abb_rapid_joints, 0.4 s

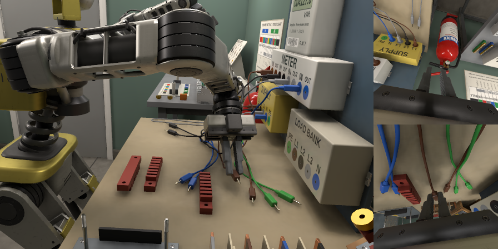R joints 102 24 -116 98 83 -105 156, 446 -212 45, 6 -64 -77, 99 10 0, 12. L joints 137 72 -111 112 89 -74 35, 483 326 266, 64 -5 -77, 8 100 0, 21. Torso joints 355. Base. Camera 306 -764 334, 5 95 -32, 100 -4 4
T_ROB_R: MoveAbsJ [102.3,23.6,-115.9,98.5,82.5,-104.6,155.8], vmax, fine, tool0;
T_ROB_R: g_MoveTo 11.7;
T_ROB_L: MoveAbsJ [136.9,71.9,-110.8,111.6,89.2,-74.5,35.5], vmax, fine, tool0;
T_ROB_L: g_MoveTo 20.8;
Set_torso [355.5];
Set_base [0.0,0.0,0.0];

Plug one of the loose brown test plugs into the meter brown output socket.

T_ROB_R: MoveAbsJ [117.8,23.9,-117.3,109.4,88.3,-102.5,146.8], vmax, fine, tool0;
T_ROB_R: g_MoveTo 0.5;
T_ROB_L: MoveAbsJ [136.9,71.9,-110.8,111.7,89.2,-74.5,35.4], vmax, fine, tool0;
Set_base [0.1,0.0,0.0];
